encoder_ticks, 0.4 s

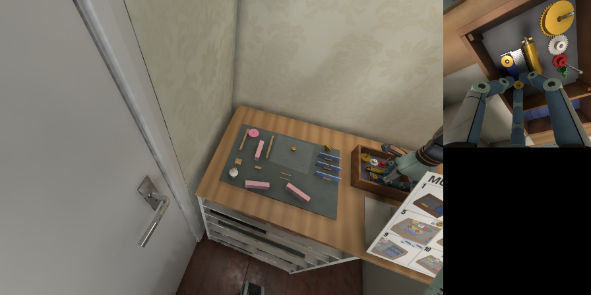R joints 20 44 80 4 48 30, 539 -203 55, 0 0 -100, 61 -79 0, 16, tips 0 -14 146, 18 2 146, -12 9 146. Torso joints 279. Base. Camera 40 236 698, 54 20 -82, 36 -93 0
2276,2551,2963,2092,2597,2387,16,0,-14,146,18,2,146,-12,9,146,279,0,0,2048

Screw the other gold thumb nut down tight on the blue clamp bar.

2275,2551,2959,2082,2603,1912,18,0,-15,146,18,2,146,-13,11,146,279,0,0,2048
